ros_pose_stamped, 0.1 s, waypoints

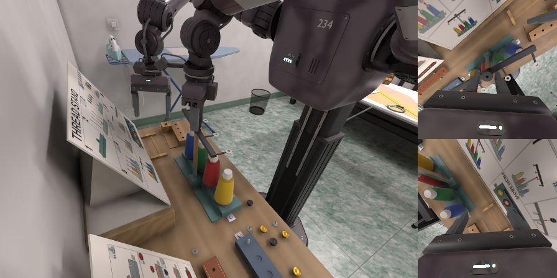R 503 -216 203, 13 23 -97, 87 -49 0, 89. L 430 -40 252, 0 0 -100, -67 -75 0, 34. Base. Camera 640 365 539, -42 -68 -60, -87 48 7
right_pose: {position: {x: 0.5035, y: -0.2158, z: 0.2026}, orientation: {x: -0.855, y: -0.501, z: -0.114, w: 0.067}}
right_gripper: {position: 0.0890}
left_pose: {position: {x: 0.4304, y: -0.0403, z: 0.2522}, orientation: {x: 0.935, y: -0.356, z: 0.000, w: 0.000}}
left_gripper: {position: 0.0339}
base: {forward: 0.0000, left: 0.0000, turn_left: 0.000}

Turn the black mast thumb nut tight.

right_pose: {position: {x: 0.5030, y: -0.2151, z: 0.2029}, orientation: {x: -0.858, y: -0.496, z: -0.114, w: 0.064}}
left_pose: {position: {x: 0.4305, y: -0.0405, z: 0.2518}, orientation: {x: 0.934, y: -0.358, z: 0.001, w: 0.000}}
left_gripper: {position: 0.0279}
base: {forward: -0.0002, left: -0.0002, turn_left: 0.000}
